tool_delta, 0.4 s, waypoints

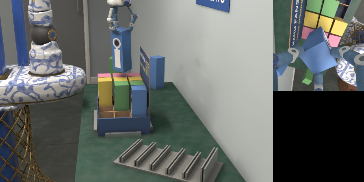R -63 189 1406, 4 99 10, -99 2 15, 58, tips 0 -38 147, 28 17 146, -35 20 147. Base. Camera 569, 0 31 95, 100 0 0

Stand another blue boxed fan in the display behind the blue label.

R631492491504500551485t500511497i494496498m512490497 B500500500
